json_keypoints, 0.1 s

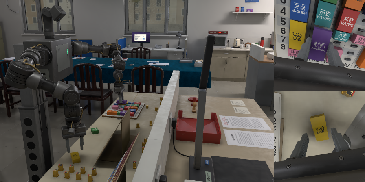R 374 -551 63, 0 0 -100, -89 -46 0, 54. L 492 216 65, 12 -2 -99, -12 -99 0, 37. Base. Camera 782 -1626 678, -9 96 -28, 100 9 0
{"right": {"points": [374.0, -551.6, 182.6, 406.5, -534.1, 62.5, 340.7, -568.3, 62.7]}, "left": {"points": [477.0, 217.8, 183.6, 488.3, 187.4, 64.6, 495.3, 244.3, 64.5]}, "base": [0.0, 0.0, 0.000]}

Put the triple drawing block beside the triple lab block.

{"right": {"points": [372.0, -551.0, 177.4, 404.5, -533.5, 57.3, 338.7, -567.7, 57.4]}, "left": {"points": [478.1, 217.9, 181.5, 490.0, 192.0, 62.5, 495.9, 239.8, 62.4]}, "base": [0.1, 0.0, -0.001]}
